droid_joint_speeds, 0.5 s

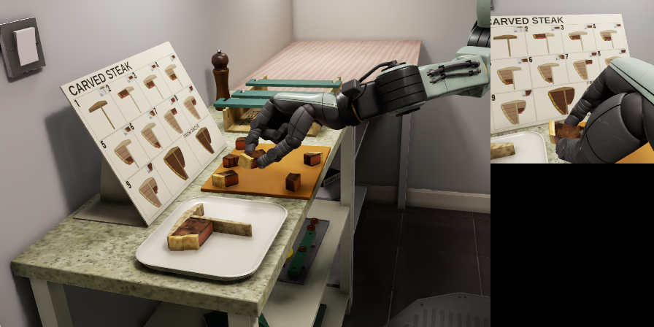R joints -63 -10 106 -63 -66 116, 453 323 92, 57 43 -70, 79 -52 32, 6, tips 20 38 148, 21 72 150, 8 54 75, -13 51 67. Torso joints 697. Camera 156 1116 437, 35 -85 -39, -93 -35 -7

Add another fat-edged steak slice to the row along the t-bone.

[-0.02, 0.24, -0.35, 0.03, 0.56, -0.40, 1.00, 0.000, 0.000, 0.000, 0.000, 0.000, 0.000, 0.000, 0.000, 0.000, 0.000, 0.000, 0.000, 0.000]
